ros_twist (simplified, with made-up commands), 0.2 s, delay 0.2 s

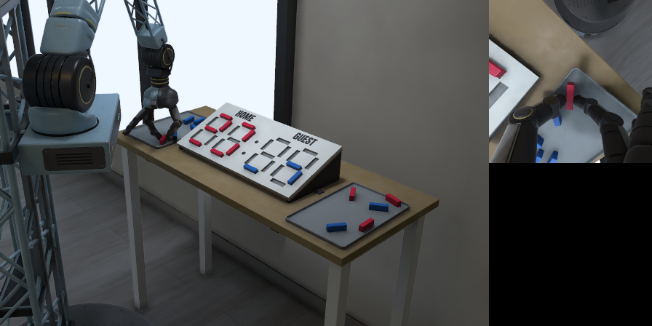R 287 505 35, 2 -1 -100, -96 28 -2, 11, tips 0 -20 176, 30 124 158, 0 15 179, -30 124 158. Base. Camera 331 -1405 822, 11 90 -43, 99 -12 1

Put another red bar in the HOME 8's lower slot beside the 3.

twist: {linear: {x: 0.094, y: -0.089, z: 0.094}, angular: {x: 0.18, y: -0.17, z: -0.34}}
gripper: {position: 0.000}
thumb: {thumb_x: 0.000, thumb_y: 0.000, thumb_z: 0.000}
index: {index_x: 0.000, index_y: -0.017, index_z: 0.010}
middle: {middle_x: 0.000, middle_y: 0.000, middle_z: 0.000}
ring: {ring_x: 0.000, ring_y: -0.028, ring_z: 0.019}
cmd_vel: {linear: {x: 0.000, y: 0.000}, angular: {z: 0.00}}
